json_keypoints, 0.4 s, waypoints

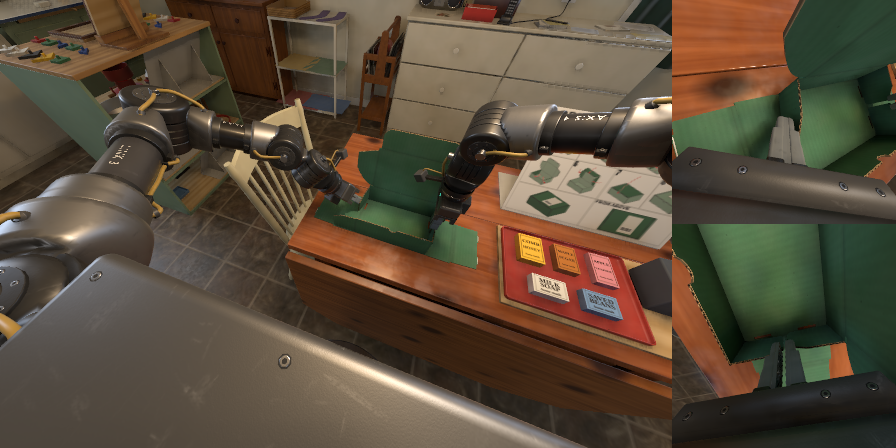R 554 -108 813, 0 -1 -100, 100 -2 0, 6. L 581 126 792, 41 -50 -76, -50 -82 27, 0. Base. Head 20 55. Camera 115 27 1319, 55 20 -81, 34 -94 0
{"right": {"points": [554.1, -107.4, 932.9, 540.7, -108.0, 812.9, 566.9, -108.6, 812.8]}, "left": {"points": [531.8, 186.5, 883.6, 575.9, 117.9, 795.0, 586.0, 134.3, 789.6]}, "base": [0.0, 0.0, 0.000], "head": [0.351, 0.952]}

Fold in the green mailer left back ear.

{"right": {"points": [556.1, -109.0, 921.9, 541.2, -109.3, 801.9, 570.6, -110.0, 801.9]}, "left": {"points": [539.1, 94.2, 893.4, 590.1, 54.6, 791.8, 599.1, 72.5, 791.3]}, "base": [0.0, 0.0, 0.001]}
